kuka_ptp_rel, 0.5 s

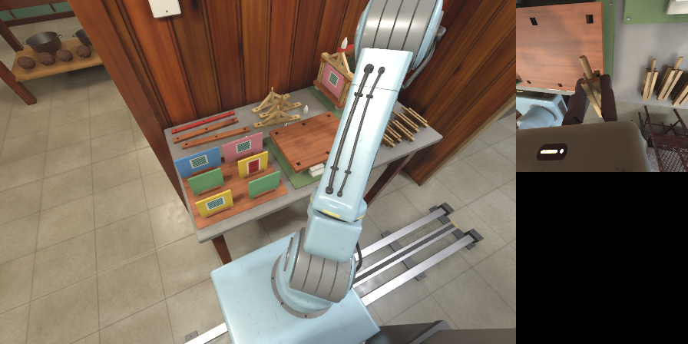R joints 42 36 -16 88 5 75 82, 433 -404 125, 15 18 -97, 18 -97 -15, 21. Torso joints 422. Base. Camera 6 155 611, 53 -24 -81, -42 -91 0

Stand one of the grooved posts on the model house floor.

PTP_REL {A1 9.64, A2 -1.35, A3 18.18, A4 5.54, A5 8.83, A6 13.53, A7 -27.12}
GRIP(0.0)
